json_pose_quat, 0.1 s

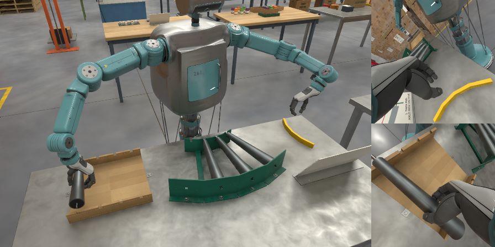R 241 -715 72, -13 -45 -88, 25 85 -47, 37, tips 15 22 124, 21 73 125, 4 74 125. L 472 338 145, 0 0 -100, 30 96 0, 26, tips 15 -27 124, 21 -67 125, 4 -67 125. Base. Camera 1068 -738 837, -69 45 -57, 56 83 -2
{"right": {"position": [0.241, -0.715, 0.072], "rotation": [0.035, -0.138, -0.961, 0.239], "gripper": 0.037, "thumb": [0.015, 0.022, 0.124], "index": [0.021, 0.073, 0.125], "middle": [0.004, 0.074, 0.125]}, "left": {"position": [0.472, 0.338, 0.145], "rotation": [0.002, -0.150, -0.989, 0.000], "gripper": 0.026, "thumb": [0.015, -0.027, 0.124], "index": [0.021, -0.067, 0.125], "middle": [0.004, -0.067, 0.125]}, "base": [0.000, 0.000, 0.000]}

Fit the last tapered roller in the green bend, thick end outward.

{"right": {"position": [0.247, -0.695, 0.116], "rotation": [0.035, -0.150, -0.962, 0.227], "gripper": 0.022, "thumb": [0.018, 0.050, 0.115], "index": [0.020, 0.052, 0.120], "middle": [0.004, 0.063, 0.122]}, "left": {"position": [0.471, 0.338, 0.145], "thumb": [0.015, -0.026, 0.125], "middle": [0.004, -0.068, 0.125]}}
